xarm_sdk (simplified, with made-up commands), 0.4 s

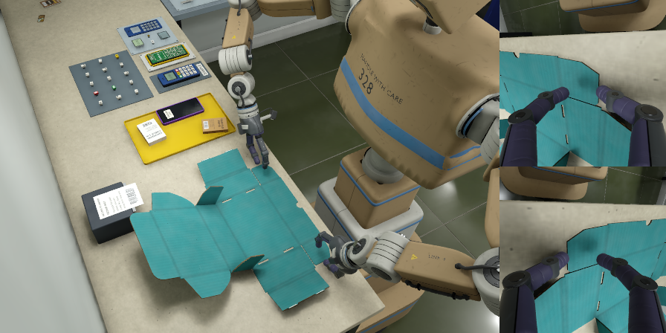R 328 -167 28, -1 53 -85, -2 85 53, 33, tips 0 -25 146, 0 25 147. L 321 171 27, 1 -53 -85, -2 85 -53, 32, tips 0 24 146, 0 -24 147. Base. Camera 747 568 1053, -29 -56 -78, -90 44 2
right.set_servo_cartesian([327.9, -167.1, 27.8, 148.2, 0.0, -178.5])
right.set_gripper_position(222)
right.move_thumb(0.0, -24.9, 146.0)
right.move_index(0.0, 24.6, 146.6)
left.set_servo_cartesian([321.2, 170.9, 27.2, -148.1, -0.1, -178.5])
left.set_gripper_position(216)
left.move_thumb(0.0, 24.4, 145.6)
left.move_index(0.0, -24.3, 146.5)
base.move(0.0, 0.0, 0.0)

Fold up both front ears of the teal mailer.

right.set_servo_cartesian([326.9, -153.4, 27.5, 148.2, 0.0, -178.5])
right.set_gripper_position(223)
right.move_thumb(0.0, -24.4, 146.0)
right.move_index(0.0, 25.4, 146.5)
left.set_servo_cartesian([321.1, 160.9, 27.3, -148.0, -0.1, -178.5])
left.set_gripper_position(223)
left.move_thumb(0.0, 25.4, 146.6)
left.move_index(0.0, -24.7, 146.4)
